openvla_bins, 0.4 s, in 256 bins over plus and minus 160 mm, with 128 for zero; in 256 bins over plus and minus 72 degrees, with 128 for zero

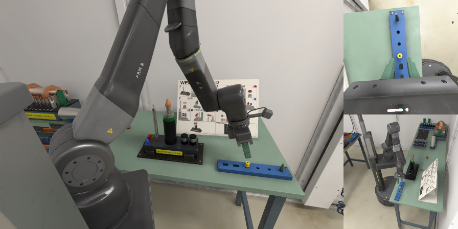R 277 136 578, 38 85 37, -21 47 -86, 28. Base. Camera 504, -6 -88 -46

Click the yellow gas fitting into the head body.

136 138 133 128 128 128 66 128 128 128
